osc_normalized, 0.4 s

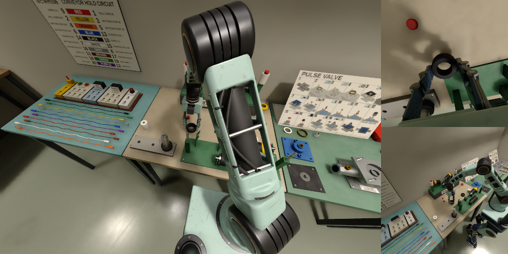R 431 240 59, -14 0 -99, 0 -100 0, 57. Base. Camera -8 150 657, 58 13 -80, 21 -98 0

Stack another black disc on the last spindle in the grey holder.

[-0.195, 0.308, 0.468, 0.006, -0.005, -0.004, 0.31, 0.000, 0.000, 0.000]
